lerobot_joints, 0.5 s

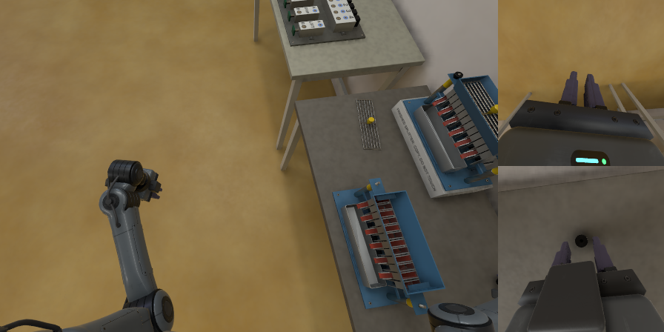R joints 18 28 73 48 10 -55 -19, 260 -844 43, 15 -37 -92, -92 -39 0, 44. L joints -4 -8 31 107 -28 -101 -95, 361 370 83, 0 0 -100, 100 0 0, 17. Torso joints 559. Base. Camera 215 9 866, 36 6 -93, 16 -99 0
{"right_j1.pos": 17.8, "right_j2.pos": 27.9, "right_j3.pos": 73.2, "right_j4.pos": 47.9, "right_j5.pos": 10.0, "right_j6.pos": -55.2, "right_j7.pos": -19.2, "right_grip.pos": 47, "left_j1.pos": -4.0, "left_j2.pos": -8.2, "left_j3.pos": 31.0, "left_j4.pos": 106.9, "left_j5.pos": -27.5, "left_j6.pos": -100.6, "left_j7.pos": -94.7, "left_grip.pos": 18, "t1.pos": 559.2, "forward.pos": 0.0, "left.pos": 0.0, "turn_left.pos": 0.0}

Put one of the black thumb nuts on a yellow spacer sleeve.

{"right_j1.pos": 19.5, "right_j2.pos": 33.3, "right_j3.pos": 73.0, "right_j4.pos": 35.0, "right_j5.pos": 8.5, "right_j6.pos": -47.9, "right_j7.pos": -17.9, "right_grip.pos": 47, "left_j1.pos": -4.0, "left_j2.pos": -8.1, "left_j3.pos": 31.1, "left_j4.pos": 106.9, "left_j5.pos": -27.5, "left_j6.pos": -100.6, "left_j7.pos": -94.7, "left_grip.pos": 18, "t1.pos": 559.2, "forward.pos": 0.1, "left.pos": 0.1, "turn_left.pos": 0.0}
